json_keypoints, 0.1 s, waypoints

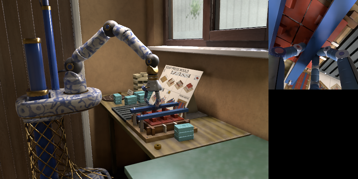R 441 -371 93, 0 -5 -100, -2 100 -5, 20, tips 0 -26 146, 8 11 142, -8 11 141. Base. Camera -87 -1509 468, 33 92 -21, 94 -35 -4
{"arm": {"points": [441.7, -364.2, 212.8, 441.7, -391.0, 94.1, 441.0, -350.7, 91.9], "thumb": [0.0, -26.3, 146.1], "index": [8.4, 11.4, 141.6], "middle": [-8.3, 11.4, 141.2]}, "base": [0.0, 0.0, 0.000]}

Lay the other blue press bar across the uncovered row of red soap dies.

{"arm": {"points": [439.8, -368.5, 212.8, 439.7, -386.2, 93.4, 439.3, -360.5, 92.4], "thumb": [0.0, -6.2, 137.0], "index": [0.0, -0.5, 133.9], "middle": [-1.5, -0.3, 135.6]}, "base": [0.0, -0.2, 0.000]}
